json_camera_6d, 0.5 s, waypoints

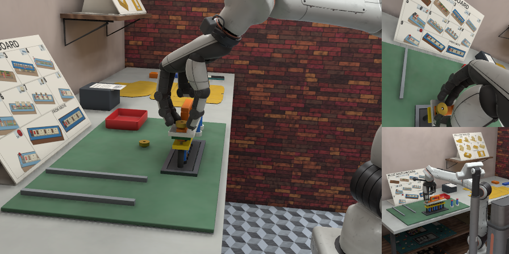R -19 -18 834, -5 95 29, -79 -22 58, 29, tips 21 42 176, 34 91 178, 9 92 178, -14 57 93, -31 55 84. Base. Camera 368, 4 -95 -30
{"arm": {"position": [-0.019, -0.018, 0.834], "rotation": [-0.615, 0.204, -0.762, -0.787, -0.218, 0.577], "gripper": 0.029, "thumb": [0.021, 0.042, 0.176], "index": [0.034, 0.091, 0.178], "middle": [0.009, 0.092, 0.178], "ring": [-0.014, 0.057, 0.093], "little": [-0.031, 0.055, 0.084]}, "base": [0.000, 0.000, 0.000]}

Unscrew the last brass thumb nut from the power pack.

{"arm": {"position": [-0.017, -0.017, 0.834], "rotation": [-0.588, 0.221, -0.778, -0.808, -0.209, 0.551], "gripper": 0.020, "thumb": [0.021, 0.046, 0.176], "index": [0.034, 0.087, 0.178], "middle": [0.009, 0.087, 0.178], "ring": [-0.014, 0.057, 0.093], "little": [-0.030, 0.055, 0.084]}, "base": [0.000, 0.000, 0.000]}
